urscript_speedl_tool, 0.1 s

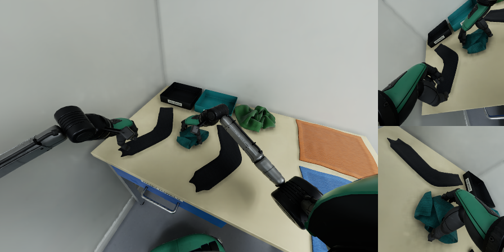R 22 501 436, -1 100 0, -73 0 69, 96, tips 15 -12 123, 21 105 125, 4 106 125, -12 107 122, -28 105 102. L -206 405 313, -1 100 2, -18 2 -98, 30, tips 15 -24 124, 21 -70 125, 4 -69 125, -12 -70 121, -28 -72 109. Base. Head -15 40. Camera 1331, 2 71 71, 100 -2 0

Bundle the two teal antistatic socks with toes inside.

speedl(in_tool([0.002, -0.002, 0.030, 0.00, 0.00, 0.00]), a=5) # right
rq_move(0) # right
set_thumb([0.000, 0.000, 0.000]) # right
set_index([0.000, 0.000, 0.000]) # right
set_middle([0.000, 0.000, 0.000]) # right
set_ring([0.000, 0.000, 0.000]) # right
set_little([0.000, 0.000, 0.000]) # right
speedl(in_tool([0.000, 0.000, 0.000, 0.00, 0.00, 0.00]), a=5) # left
rq_move(175) # left
set_thumb([0.000, 0.000, 0.000]) # left
set_index([0.000, 0.000, 0.000]) # left
set_middle([0.000, 0.000, 0.000]) # left
set_ring([0.000, 0.000, 0.000]) # left
set_little([0.000, 0.000, 0.000]) # left
set_base([0.000, 0.000, 0.00])
set_head([0.00, 0.00])
